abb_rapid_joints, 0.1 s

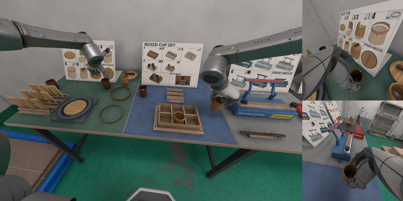R joints 112 59 -114 107 -95 93 -9, 574 -296 114, 32 -6 -94, -22 -98 -1, 48, tips 13 16 134, 25 81 135, 7 80 135, -11 44 64. L joints 104 67 -114 80 -108 60 -62, 755 412 111, 33 -13 -93, -37 -93 0, 76, tips 11 -5 134, 26 -97 136, 7 -97 136, -11 -43 71. Torso joints 592. Base. Head 6 43. Camera 138 9 495, 72 8 -69, 11 -99 0
T_ROB_R: MoveAbsJ [111.8,59.3,-114.2,106.5,-95.0,93.0,-8.6], vmax, fine, tool0;
T_ROB_R: g_MoveTo 48.5;
T_ROB_R: Set_thumb [12.9,15.9,133.8];
T_ROB_R: Set_index [25.4,80.9,135.4];
T_ROB_R: Set_middle [7.0,80.3,135.2];
T_ROB_R: Set_ring [-10.6,43.8,64.0];
T_ROB_L: MoveAbsJ [103.6,67.0,-113.9,80.0,-107.8,59.7,-62.2], vmax, fine, tool0;
T_ROB_L: g_MoveTo 75.6;
T_ROB_L: Set_thumb [11.1,-4.9,134.0];
T_ROB_L: Set_index [25.8,-96.7,135.7];
T_ROB_L: Set_middle [6.8,-96.8,135.5];
T_ROB_L: Set_ring [-10.7,-43.3,71.0];
Set_torso [592.0];
Set_base [0.0,0.0,0.0];
Set_head [6.3,43.5];

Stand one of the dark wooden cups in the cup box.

T_ROB_R: MoveAbsJ [114.0,53.9,-112.4,107.2,-90.9,94.8,-5.7], vmax, fine, tool0;
T_ROB_R: g_MoveTo 33.6;
T_ROB_R: Set_thumb [13.9,30.0,131.8];
T_ROB_R: Set_index [24.5,74.0,134.4];
T_ROB_R: Set_middle [6.9,72.4,133.2];
T_ROB_R: Set_ring [-10.6,44.8,61.0];
T_ROB_L: MoveAbsJ [103.5,67.0,-113.9,80.0,-107.8,59.7,-62.1], vmax, fine, tool0;
T_ROB_L: g_MoveTo 75.8;
T_ROB_L: Set_thumb [11.4,-4.1,134.0];
T_ROB_L: Set_index [25.7,-96.9,135.7];
T_ROB_L: Set_middle [6.8,-96.5,135.5];
T_ROB_L: Set_ring [-10.7,-43.5,70.7];
